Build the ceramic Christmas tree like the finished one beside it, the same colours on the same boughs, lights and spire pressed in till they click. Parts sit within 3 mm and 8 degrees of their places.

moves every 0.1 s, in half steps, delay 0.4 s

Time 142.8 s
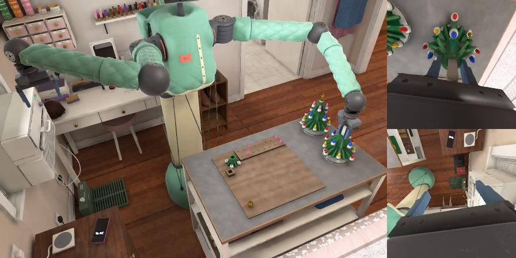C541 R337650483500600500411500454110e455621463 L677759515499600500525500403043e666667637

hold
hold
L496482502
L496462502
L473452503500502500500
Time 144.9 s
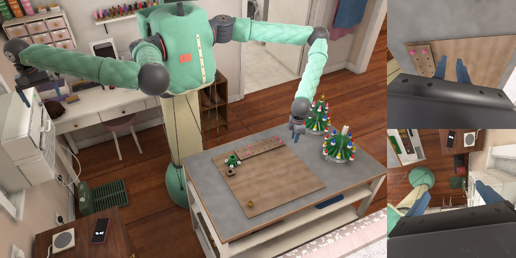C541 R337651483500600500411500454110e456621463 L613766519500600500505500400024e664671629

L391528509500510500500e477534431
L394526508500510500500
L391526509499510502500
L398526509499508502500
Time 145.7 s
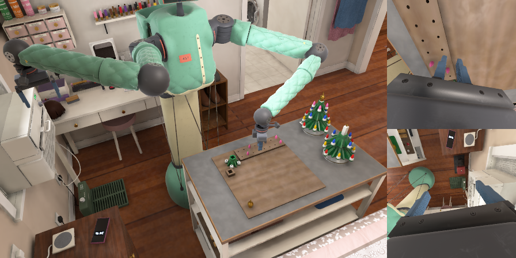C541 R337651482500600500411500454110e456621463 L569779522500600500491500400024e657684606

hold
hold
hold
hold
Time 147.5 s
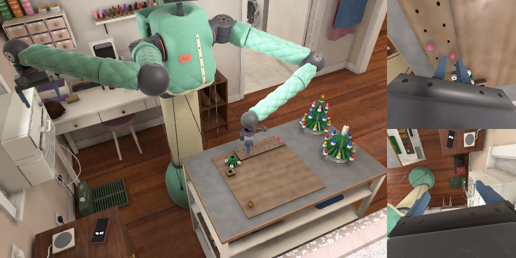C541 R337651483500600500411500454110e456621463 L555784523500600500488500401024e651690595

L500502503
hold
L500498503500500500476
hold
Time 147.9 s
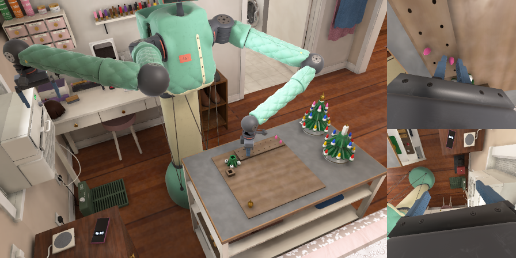C541 R337651482500600500411500454110e456621463 L556789522500600500487500401024e650694595

hold
hold
hold
hold
L499488502
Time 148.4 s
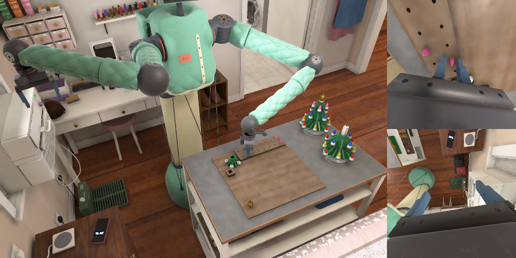C541 R337651483500600500411500454110e456621463 L556790522500600500487500401024e650694595

L497472500e502486491
L484462485500504500500e494480471
L460460463500510500500e477488443
L443466445500514500500e463496423
L440472443500514500500e458498422
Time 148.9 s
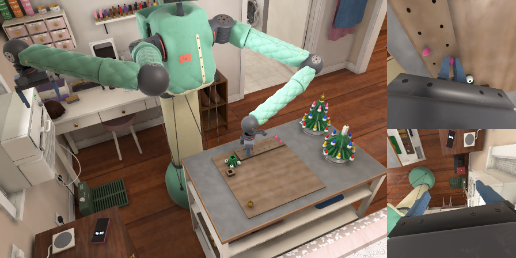C541 R337651482500600500411500454110e456621463 L556789522500600500487500401011e650694595

L450482453500512500500e462500434
L465488469
L484492485
L494494495
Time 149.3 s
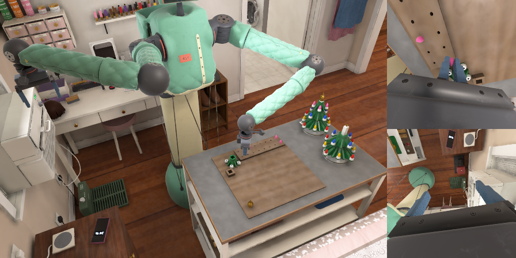C541 R337651483500600500411500454110e456621463 L549782516500600500482500402011e647691586

hold
hold
hold
L502510501
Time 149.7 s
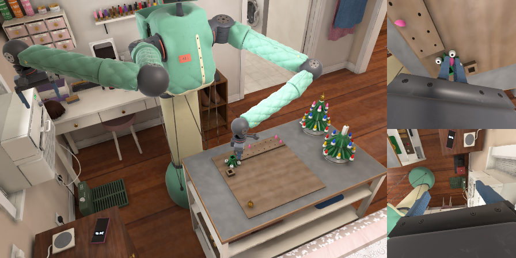C541 R337651482500600500411500454110e456621463 L541780508500600501477501403011e641690577

L502520501
L500526503
L500524503
L502522504
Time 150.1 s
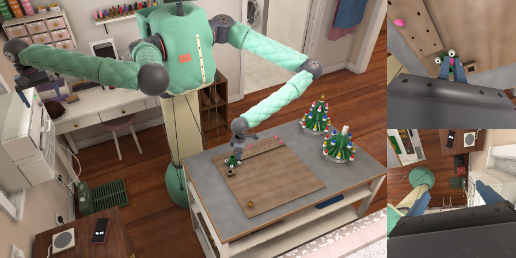C541 R337651483500600500411500454110e456621463 L541780508500600500477500403011e641691576

L502516504
L500508503
hold
hold
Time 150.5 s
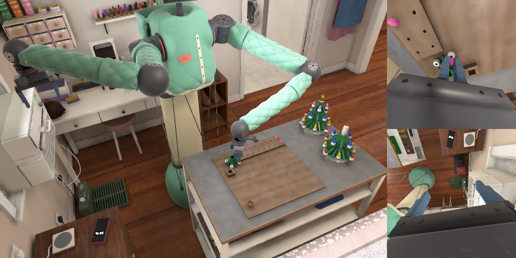C541 R337651482500600500411500454110e456621463 L541785507500600500476500403011e640694576

L500518503e493508492
L502532501e490514493
L502528501
hold
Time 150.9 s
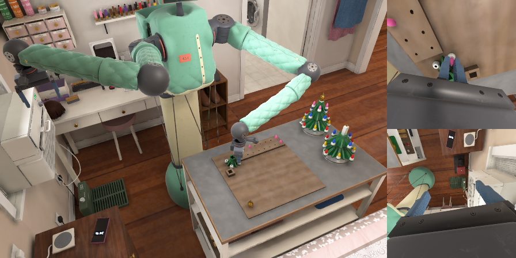C541 R337651483500600500411500454110e456621463 L541787508500600500477500403011e640695577

L502510501
L502498501500500500513
L500496503
L500496503
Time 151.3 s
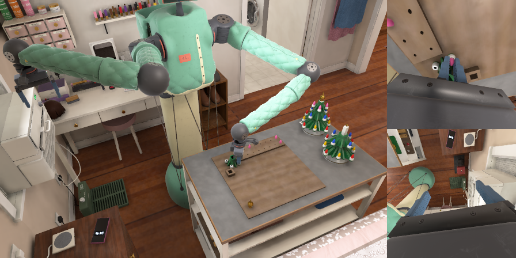C541 R337651483500600500411500454110e456621463 L541788508500600500476500403011e639695576

hold
L499490504
L499476504
L504458505
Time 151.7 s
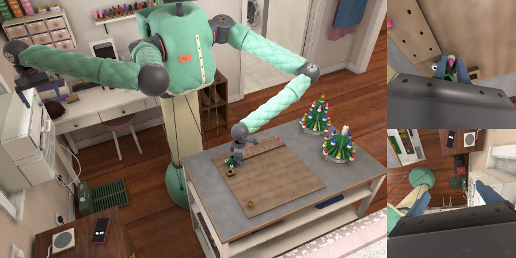C541 R337651482500600500411500454110e456621463 L541788507500600500476501403024e639695576

L512442517e517470510
L524440535e528464526
L537466560e537476550
L550500577e540494570
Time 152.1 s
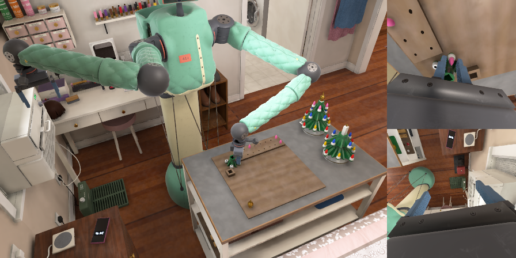C541 R337651483500600500411500454110e456621463 L541786508500600500476500403024e640694576

L554522585e540502580
L555522583e538500580
L548518570e530498570
L540516560e525498561
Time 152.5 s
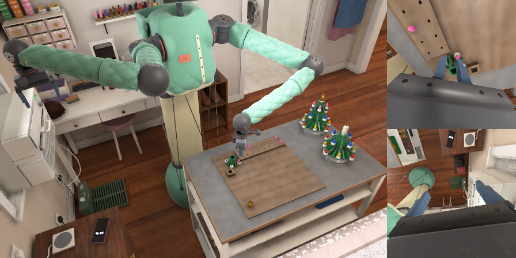C541 R337651482500600500411500454110e456621463 L545777514500600500477500403024e646688583

L527510545
L516506529
L506500515
hold
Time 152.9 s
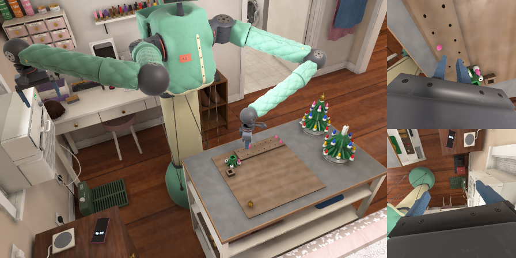C541 R337651483500600500411500454110e456621463 L556781530500600500476500403024e654688599

hold
hold
L502512501
L502526501
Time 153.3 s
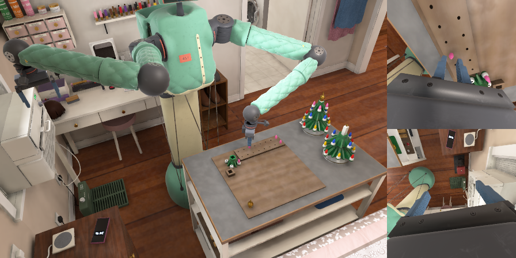C541 R337651483500600500411500454110e456621463 L560783536500600500476500403024e656687607

L500532503
L499526502
L500516503
L500508503
L500502503
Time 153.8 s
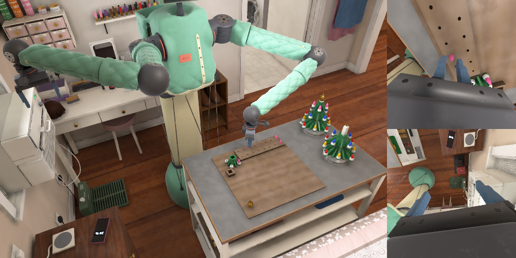C541 R337651483500600500411500454110e456621463 L560784536500600500476500403024e656689607

hold
L500498503499500502476
hold
hold
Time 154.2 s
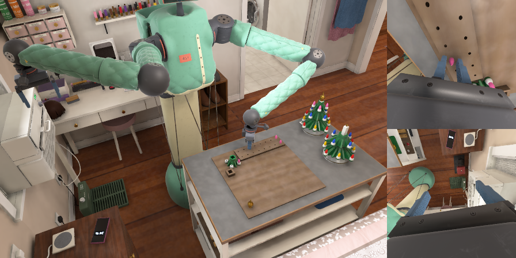C541 R337651482500600500411500454110e456621463 L560790536500600500476500403024e655691607

hold
L499496502
L499482502e500486487
L496464499e502478487
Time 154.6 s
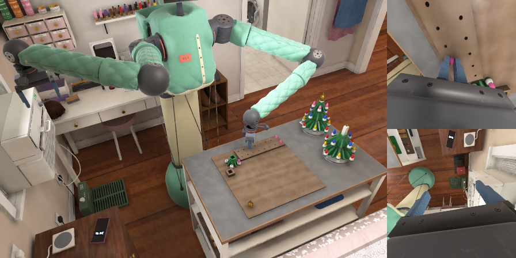C541 R337651483500600500411500454110e456621463 L560790536500600500476500403012e655691607

L483442490
L466432479
L443438465501500498500
L427454454e464500408
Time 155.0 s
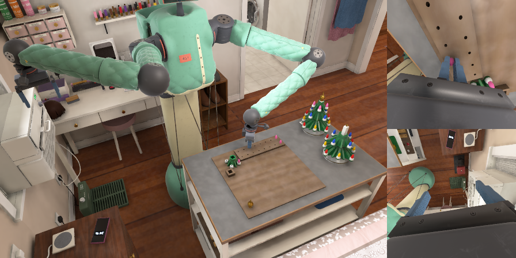C541 R337651483500600500411500454110e456621463 L560788536500600500476500403011e655690607

L415466444e453506395
L411476442e446510398
L412488444e440518403
L415498450e438524412
